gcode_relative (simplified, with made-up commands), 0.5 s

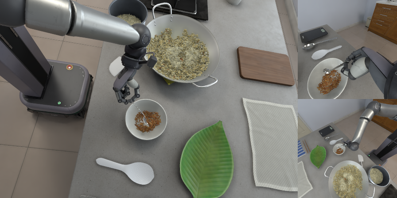R 560 -341 136, 49 -51 -70, -84 -49 -23, 0, tips 15 32 90, 16 42 91, 5 38 53, -8 37 47. Camera 548 -543 682, 11 37 -92, 98 9 15

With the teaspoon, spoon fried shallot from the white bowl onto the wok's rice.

G4 P0
